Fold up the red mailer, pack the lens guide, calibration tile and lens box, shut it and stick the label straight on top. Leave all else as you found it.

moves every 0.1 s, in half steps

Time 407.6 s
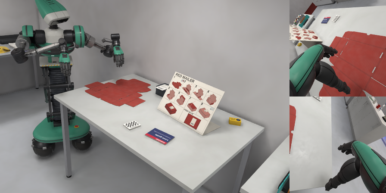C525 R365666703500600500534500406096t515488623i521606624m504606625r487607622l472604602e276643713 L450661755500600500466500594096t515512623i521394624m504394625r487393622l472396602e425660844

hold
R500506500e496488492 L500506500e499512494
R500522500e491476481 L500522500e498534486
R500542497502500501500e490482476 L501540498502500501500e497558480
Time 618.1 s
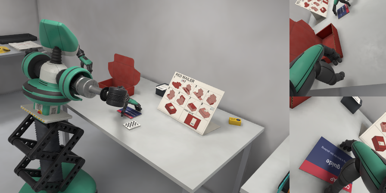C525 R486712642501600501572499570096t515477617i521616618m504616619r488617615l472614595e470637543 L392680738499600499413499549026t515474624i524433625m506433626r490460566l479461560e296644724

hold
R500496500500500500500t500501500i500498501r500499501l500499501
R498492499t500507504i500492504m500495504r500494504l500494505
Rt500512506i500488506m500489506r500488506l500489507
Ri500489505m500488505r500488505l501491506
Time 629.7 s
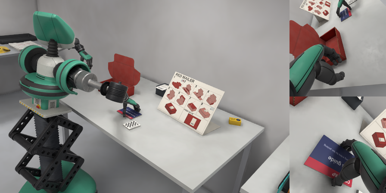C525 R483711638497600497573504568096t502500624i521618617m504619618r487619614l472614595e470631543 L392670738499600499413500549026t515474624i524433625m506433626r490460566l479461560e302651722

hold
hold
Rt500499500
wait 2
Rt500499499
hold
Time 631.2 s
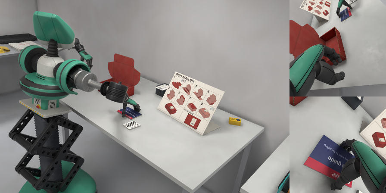C525 R483711639497600498573504568096t502495623i521618617m504619618r487619614l472614595e470630543 L392670738499600499413500549026t515474624i524433625m506433626r490460566l479461560e302651722

Rt501508502
Rt502506502
Rt503503501
Rt503501501
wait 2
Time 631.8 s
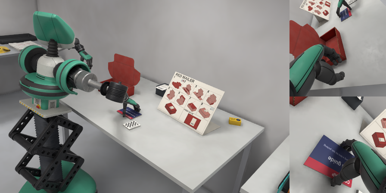C525 R483711638497600497573504569096t504500625i521618617m504619618r487619614l472614595e470630543 L392670738499600499413500549026t515474624i524433625m506433626r490460566l479461560e302651722

R500502500500500500500
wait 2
R500500500499500502500
R500498500498500503500
R502496501496500505500
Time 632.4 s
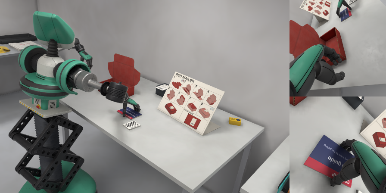C525 R483711638496600496573505569096t505500625i521618617m504619618r487619614l472614595e470631543 L392670738499600499413500549026t515474624i524433625m506433626r490460566l479461560e302651722

R502494501494500505500
R502494501493500507500
R502494501493500507500
R502494501494500505500
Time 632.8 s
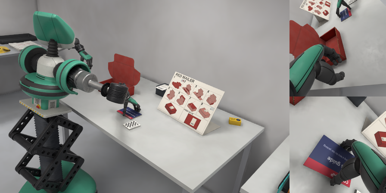C525 R483710639491599492572512568096t506501625i521618617m504619618r487619614l472614595e471632544 L392670738499600499413500549026t515474624i524433625m506433626r490460566l479461560e302651722

R500494500496500505500
R500496500498500503500
hold
hold
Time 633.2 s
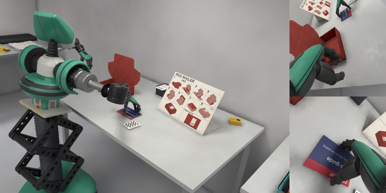C525 R483709639489599490572515568096t506501625i521618617m504619618r487619614l472614595e471633545 L392670738499600499413500549026t515474624i524433625m506433626r490460566l479461560e302651722

R498502499
R497504498
hold
hold
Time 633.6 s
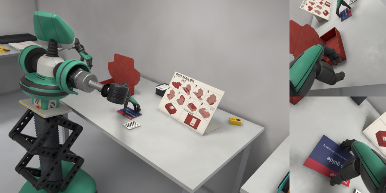C525 R483710638489599490572515568096t506502625i521618617m504619617r487619614l472614595e471633545 L392670738499600499413500549026t515474624i524433625m506433626r490460566l479461560e302651722

hold
B497500500
B487502500
B474504500
B461505499
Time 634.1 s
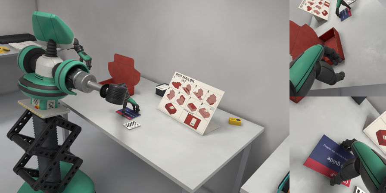C525 R480710636489599490572515568096t506502625i521618617m504623616r487619614l472614595e467633541 L389670735499600499413499549026t515474624i524433625m506433626r490460566l479461560e298651718

Rm500497501 B450506499
B442507499
B438508500
Rm500499501 B437508500
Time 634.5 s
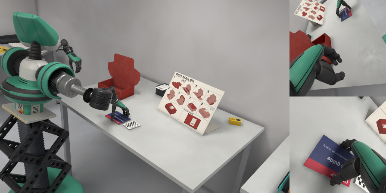C525 R462710618489599490572515568096t506502625i521618617m504621616r487619614l472614595e450633524 L372670718499600499413500549026t515474624i524433625m506433626r490460566l479461560e281651702

B440508499
B445507499
B454506500
Rm500499500 B466505500
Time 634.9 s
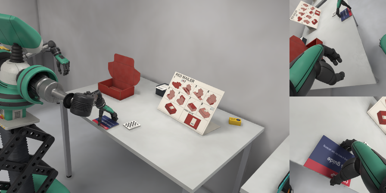C525 R445709602489599490572515568096t506502625i521618617m504620617r487619614l472614595e433633508 L354669701499600500413500549026t515474624i524433625m506433626r490460566l479461560e265651686

L504502505499500502500 B480503500
hold
hold
hold
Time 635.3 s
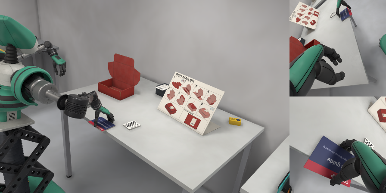C525 R442710599489599490572515568096t506502625i521618617m504618617r487619614l472614595e429633505 L351670698499600499413499549026t515474624i524433625m506433626r490460566l479461560e261651683

hold
hold
R500480500500500500500
R502462504
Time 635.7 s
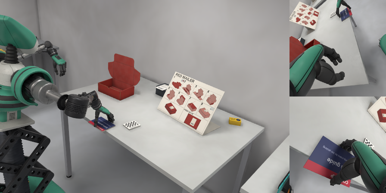C525 R441708599489599490572515568096t506502625i521618617m504619617r487619614l472614595e429632505 L351669698499600499413499549026t515474624i524433625m506433626r490460566l479461560e261651683

R503450502
R500450500
R498464499
hold
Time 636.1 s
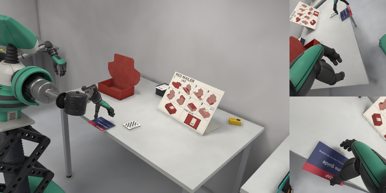C525 R442699599489599490572515568096t506502625i521618617m504619617r487619614l472614595e429629503 L351669698499600499413499549026t515474624i524433625m506433626r490460566l479461560e261651683

hold
hold
hold
hold
Rt501498500i501498501m500499501r500499501
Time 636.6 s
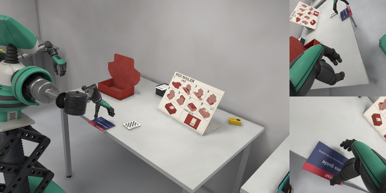C525 R442699599489599490572515568096t506502625i521618617m504619617r487619614l472614595e428629503 L351670698499600499413499549026t515474624i524433625m506433626r490460566l479461560e261651683

Rt504494499i502495504m501496503r500481503l500493505
Rt507490498i502491506m502492505r501439492l502464512
Rt508488498i502490506m502490506r502427464l506433494
Rm501492505r502449449l507436461
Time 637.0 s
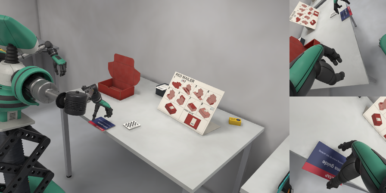C525 R442699599489599490572515568096t514490624i523608623m506610623r489547593l477557600e428629503 L351670698499600499413499549026t515474624i524433625m506433626r490460566l479461560e261651683

Rm501495503r502483463l503467456
Rr501498488l501494472
Rr501500498l501500494
Rr500500497l501500496 B499500500
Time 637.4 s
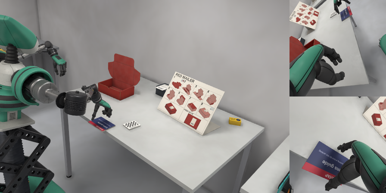C525 R442699599489599490572515568096t515488623i524605624m507606625r490540569l479539563e428629503 L351670698499600499413499549026t515474624i524433625m506433626r490460566l479461560e261651683

Rr500500498l500500498 B490501500
Rr500500498l500500498 B475503500
Rl500500499 B462505500
B457505500
